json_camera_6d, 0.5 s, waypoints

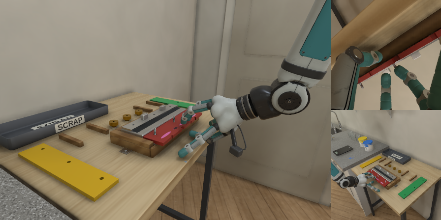R 71 44 558, -76 31 57, -40 -91 -4, 30, tips 0 -23 147, 113 -36 129, 13 19 147, -13 19 147, -113 -37 129. Base. Camera 258, 3 -95 -32
{"arm": {"position": [0.071, 0.044, 0.558], "rotation": [-0.509, 0.264, -0.819, -0.405, -0.913, -0.043], "gripper": 0.030, "thumb": [0.000, -0.023, 0.147], "index": [0.113, -0.036, 0.129], "middle": [0.013, 0.019, 0.147], "ring": [-0.013, 0.019, 0.147], "little": [-0.113, -0.037, 0.129]}, "base": [0.000, 0.000, 0.000]}

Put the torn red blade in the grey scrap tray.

{"arm": {"position": [0.054, 0.043, 0.569], "rotation": [-0.509, 0.261, -0.820, -0.411, -0.911, -0.035], "gripper": 0.030, "thumb": [0.000, -0.023, 0.147], "index": [0.113, -0.037, 0.129], "middle": [0.014, 0.019, 0.147], "ring": [-0.014, 0.019, 0.147], "little": [-0.112, -0.036, 0.129]}, "base": [0.000, 0.000, 0.000]}
